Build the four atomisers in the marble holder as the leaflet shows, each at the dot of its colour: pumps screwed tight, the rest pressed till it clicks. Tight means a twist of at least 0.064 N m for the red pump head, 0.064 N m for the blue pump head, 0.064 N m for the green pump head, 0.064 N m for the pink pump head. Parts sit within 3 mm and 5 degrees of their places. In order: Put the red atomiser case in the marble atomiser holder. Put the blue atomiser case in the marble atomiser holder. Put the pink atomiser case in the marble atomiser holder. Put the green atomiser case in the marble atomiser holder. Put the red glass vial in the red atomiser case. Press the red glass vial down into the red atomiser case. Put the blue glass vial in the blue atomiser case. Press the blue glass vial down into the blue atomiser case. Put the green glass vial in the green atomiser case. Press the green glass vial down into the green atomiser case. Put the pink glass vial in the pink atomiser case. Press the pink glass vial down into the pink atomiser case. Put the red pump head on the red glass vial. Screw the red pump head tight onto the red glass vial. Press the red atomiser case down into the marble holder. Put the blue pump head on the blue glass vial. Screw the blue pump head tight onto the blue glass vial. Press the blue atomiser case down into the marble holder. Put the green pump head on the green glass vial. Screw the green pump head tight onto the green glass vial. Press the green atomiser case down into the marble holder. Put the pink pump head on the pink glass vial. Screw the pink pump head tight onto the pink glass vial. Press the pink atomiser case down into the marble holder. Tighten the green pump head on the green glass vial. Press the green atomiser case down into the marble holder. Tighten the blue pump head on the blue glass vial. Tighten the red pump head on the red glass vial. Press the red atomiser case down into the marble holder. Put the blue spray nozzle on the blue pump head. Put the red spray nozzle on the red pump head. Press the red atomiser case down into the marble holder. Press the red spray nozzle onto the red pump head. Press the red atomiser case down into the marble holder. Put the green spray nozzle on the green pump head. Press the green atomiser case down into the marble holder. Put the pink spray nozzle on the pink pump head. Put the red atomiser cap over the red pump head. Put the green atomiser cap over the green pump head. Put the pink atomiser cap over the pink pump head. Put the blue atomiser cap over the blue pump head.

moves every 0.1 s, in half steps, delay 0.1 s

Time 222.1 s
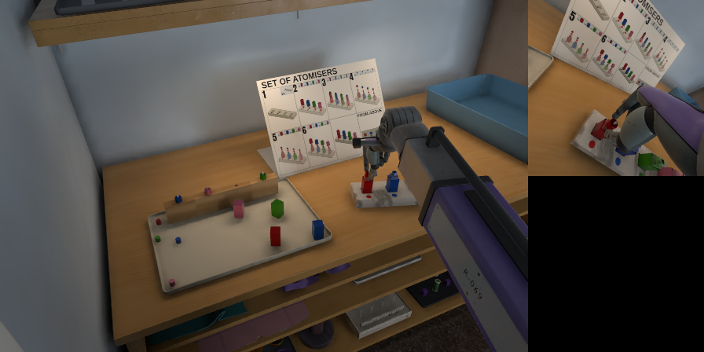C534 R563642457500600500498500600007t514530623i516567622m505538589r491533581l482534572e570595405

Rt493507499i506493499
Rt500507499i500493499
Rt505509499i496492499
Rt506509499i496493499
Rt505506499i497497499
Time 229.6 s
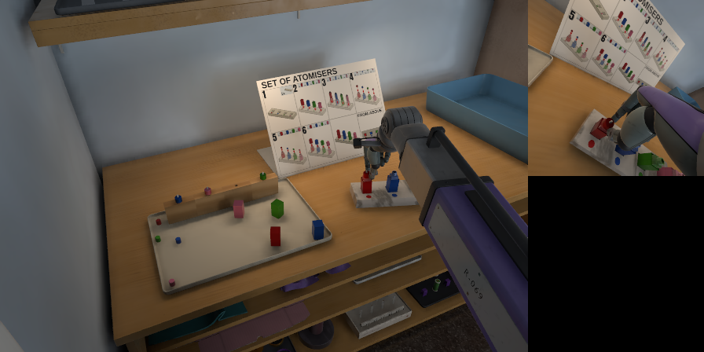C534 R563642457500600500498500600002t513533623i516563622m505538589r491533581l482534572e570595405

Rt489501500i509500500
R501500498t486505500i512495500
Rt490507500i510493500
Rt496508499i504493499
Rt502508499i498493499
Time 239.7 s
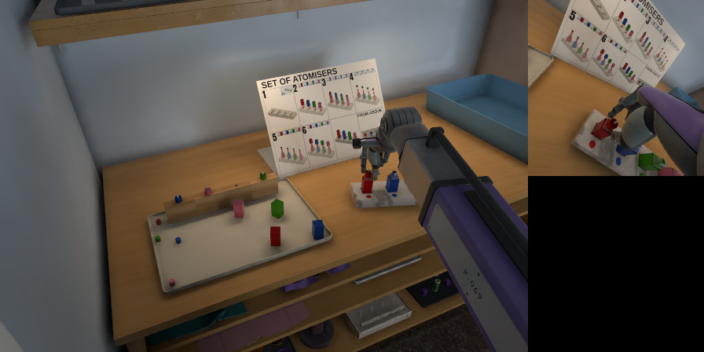C534 R563642457500600500498500600002t504534623i526564622m505538589r491533581l482534572e570595405

Rt501499500i499499500m500499499r500499499
Rt505498499i496499500m501499498r500498497l500499499
Rm501499498
R500498500500498500500
R500492500500490500500i498501500r500499498
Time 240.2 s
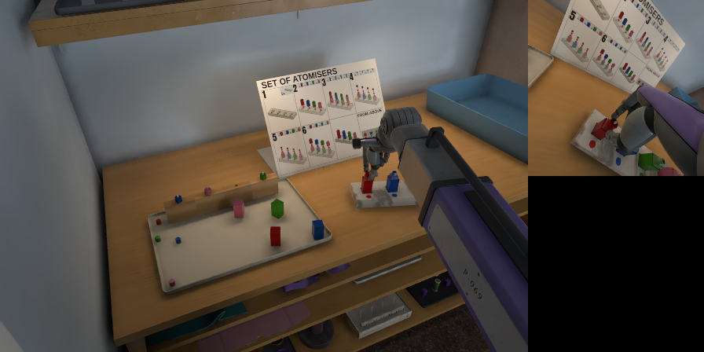C534 R563642457500600500498500600007t512530622i518566623m506537588r491532580l482533571e570595405

R500486500500482500500i499500500
R501480498500474500500
R501478498500468500500
R502476501500466500500
R502476501499468502500
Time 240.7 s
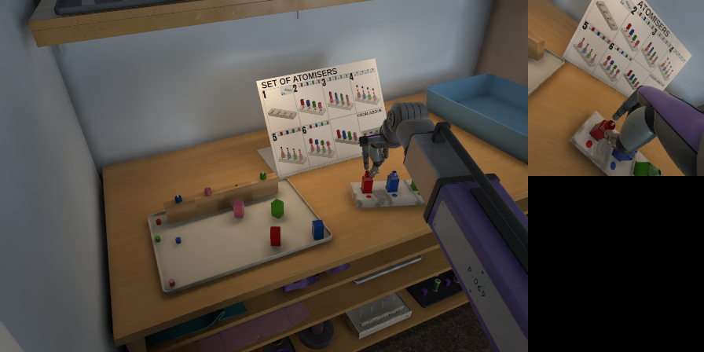C534 R563640457500600500485500599008t515529622i515566623m506537587r491531579l482533570e573592406

R500480500499474502500
R501486498500484500500
R500492500500492500500
hold
hold
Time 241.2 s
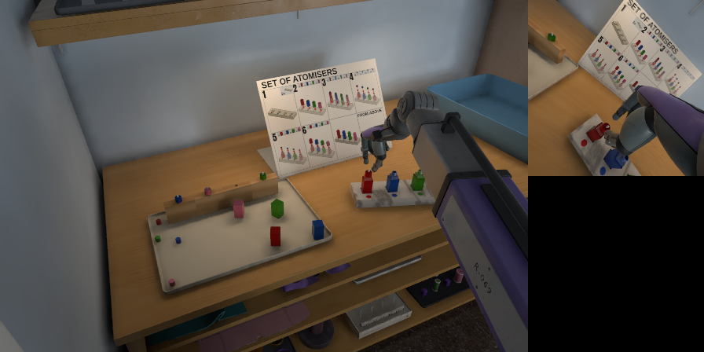C534 R563635457500600500464500593008t515529622i515566623m506537587r491531579l482533570e577589408

R501500498
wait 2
Rt500499500i500501500
Rt499493502i500509501m499502506
Rt499481503i502519501m498516523
Rt500471501i505524499m497544534
Rt501471499i506523497m501563528
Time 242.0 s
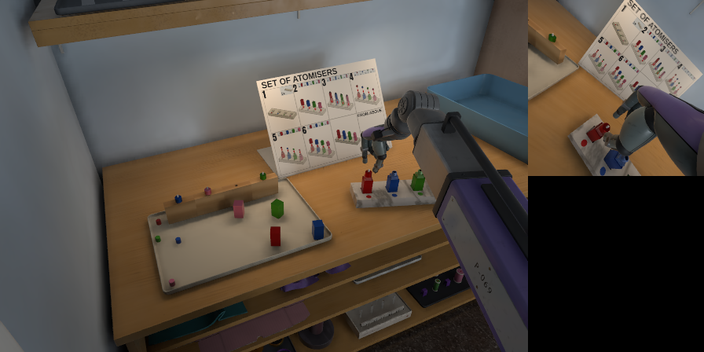C534 R563635457500600500464500593021t514522624i515575623m506540595r491531579l482533570e577589408

Rt501480498i505515498
Rt500491499i504510498
Rt500494499i503508498m501510499
hold
R500502500t500500499i501496501m500498499
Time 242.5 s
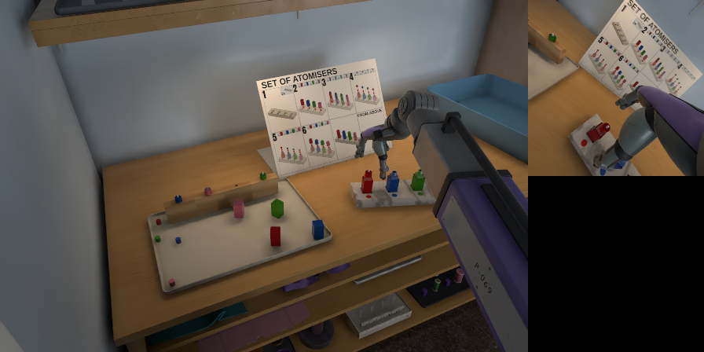C534 R563635457500600500464500593093t515492623i523600620m506603623r491531579l482533570e577589408

R500510500t500506500i500491503m500493500
R501520498t500509500i500490503m500490500
R501522498t500511500i500492502m500489500
R501520498t500511500i500492501m500489500
R500516500t500511500i500490501m500489500
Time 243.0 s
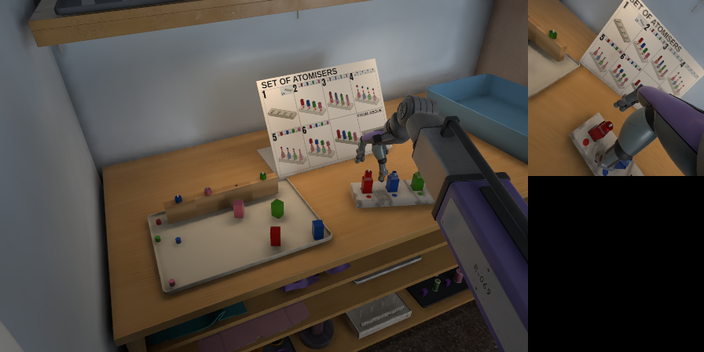C534 R563639457500600500464500593079t515499622i524592622m506594623r491531579l482533570e577592408

R500512500t500510500i500489500m500489500
Rt500508500i500489500m500489500
Rt500507500i500490500m500489500
Rt500506500i500490500m500489500
Rt500507500i500495500m500495500
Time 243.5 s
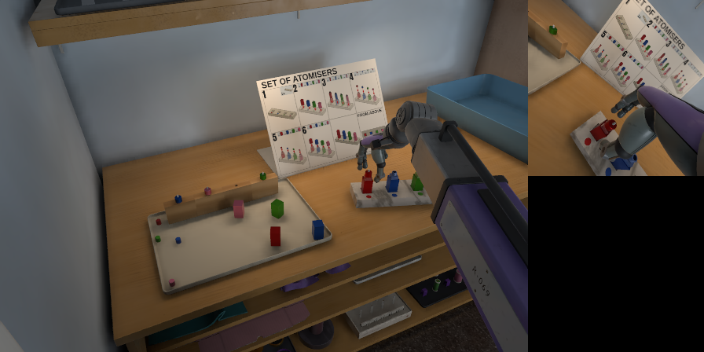C534 R563641458500600500464500593048t515513622i524576623m506577623r491531579l482533570e577594408

Rt500507500i500496500m500496500
Rt500508500i500498500m500498500
Rt500498500
Rt500504498i500496499m500496499r500499497l501499499
Rt500503500i500497500m500497500r500500499l500500501
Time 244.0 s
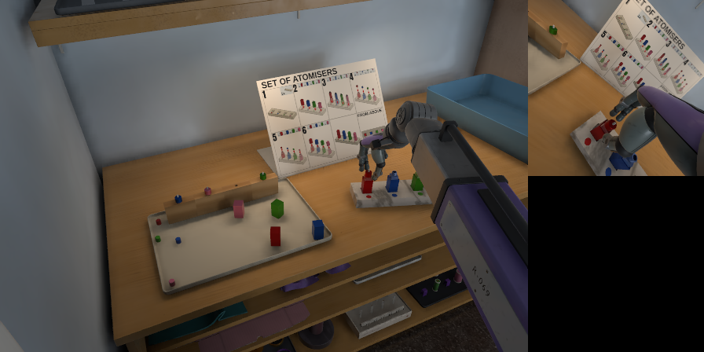C534 R563641458500600500464500593032t515523623i524569623m506570623r491531579l482533570e577594408

Rt500506500i500496500m500495500
Rm500496500
Rt499505500i500495500m500495500
Rt499505500i500495500m500495500
Rt500505500i500495499m500495500l501500500
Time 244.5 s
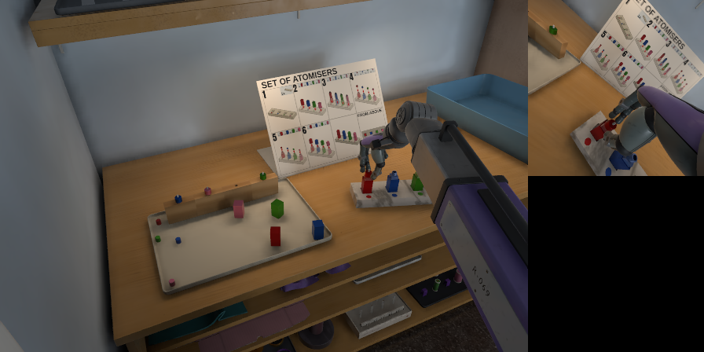C534 R563641458500600500464500593022t515527622i524564623m506563623r491531578l481532570e577594408

Rt500505500i500496499m500495500
Rt500505500i500497499
Rt500501500i500503501m500499500
Rt501511496i499499500m500496498r500499498l501500499
Rt502520491i498493498m499491495r500499496l501499497
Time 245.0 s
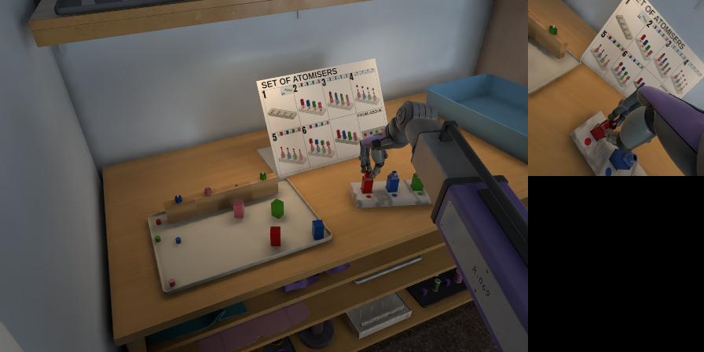C534 R563641458500600500464500593013t515532623i524560622m506558623r491531578l482532570e577594408

Rt502520492m499490495l502499496
Rt502517493i498490497m499489495r500499496l502499496
Ri498489497r500499496l502500496
Rt502517493r500499496l501499496
Rt502518493r500499496l501499496
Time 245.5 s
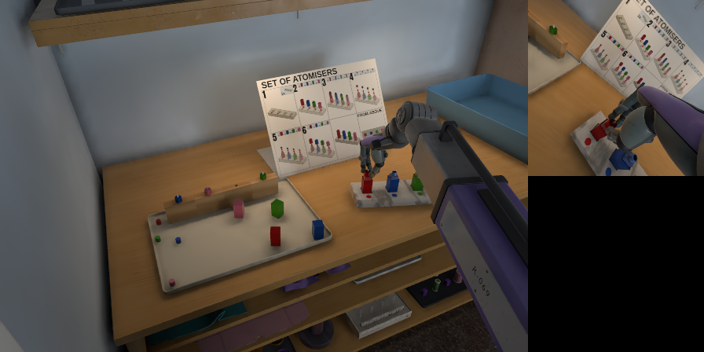C534 R563641458500600500464500593008t515536621i523561622m505556622r491530574l483531565e577594408

Rr500499496l501499496
Rt502519492i498489497r500499496
R501498498502502501500r500499496
R501498498502508501500t502520492i498488497r500499496l500501499
R501498498500516500500t502520491m500490495r500500496l500501499
